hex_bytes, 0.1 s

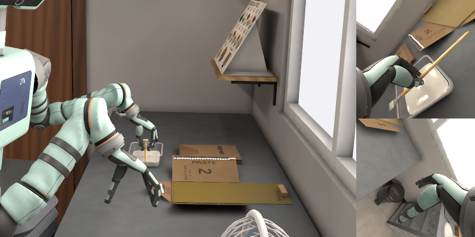R -89 462 1190, -4 98 -17, 99 6 12, 81, tips 13 -10 103, 18 89 104, 3 90 105. L -94 549 1903, 0 100 -1, -100 0 -6, 8, tips 12 -29 105, 17 -49 106, 4 -50 105. Base. Camera 606, 1 23 97, 100 -3 0

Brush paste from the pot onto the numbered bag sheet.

85C85B7D18396EC6490008008008008008008008008008007FE8007F2800800800DE17FD8168048017E38048007EA802800800800
